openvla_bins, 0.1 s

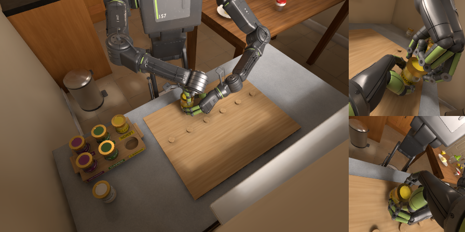R 57 -89 894, 4 55 83, -11 -83 55, 55, tips 15 12 124, 24 81 125, 6 82 126, -10 40 66, -21 39 60. L 64 -55 942, -81 8 58, 30 -80 53, 52, tips 15 -13 124, 24 -80 125, 7 -80 125, -10 -43 56, -22 -42 51. Base. Camera 1650, -4 -55 -83

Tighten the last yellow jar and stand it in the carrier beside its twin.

128 128 128 128 128 128 104 129 132 127 128 126 128 128 126 128 128 128 126 129 127 126 128 128 128 128 128 128 99 128 128 128 128 128 128 128 128 128 128 128 128 128 128 128 128 128 128
